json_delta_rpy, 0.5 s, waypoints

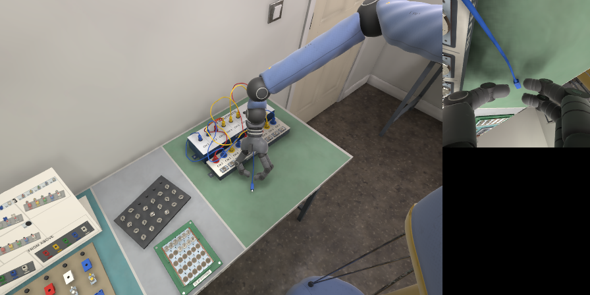R 507 -422 35, -7 57 -82, -95 20 22, 22, tips 0 -23 159, 15 21 160, -15 21 160. Base. Camera 494 119 921, 15 -60 -79, -98 -20 -4

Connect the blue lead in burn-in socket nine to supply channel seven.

{"arm": {"position": {"x": -0.8, "y": 33.5, "z": -27.5}, "rotation": {"roll": -0.3, "pitch": -0.5, "yaw": 0.5}, "thumb": {"thumb_x": 0.0, "thumb_y": -0.1, "thumb_z": 0.0}, "index": {"index_x": 0.0, "index_y": 0.0, "index_z": 0.3}, "middle": {"middle_x": 0.0, "middle_y": -0.2, "middle_z": -0.1}}, "base": {"forward": -0.1, "left": 0.0, "turn_left": 0.0}}
